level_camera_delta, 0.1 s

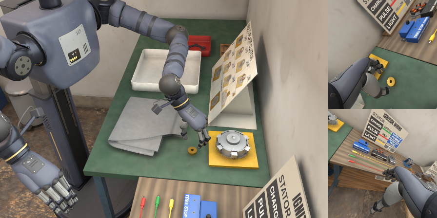R -299 653 443, 0 100 0, 87 0 -49, 96, tips 15 -12 123, 21 106 124, 4 106 125, -13 107 122, -28 104 102. L 75 788 737, 1 100 0, -81 0 58, 46, tips 15 -17 124, 24 -78 125, 7 -78 125, -10 -40 66, -21 -39 60. Camera 1705, -2 65 76, 100 4 0

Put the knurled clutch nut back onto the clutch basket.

R500500500 L498512500500500500501t500500500i500500500m500500500r500500500l501500500
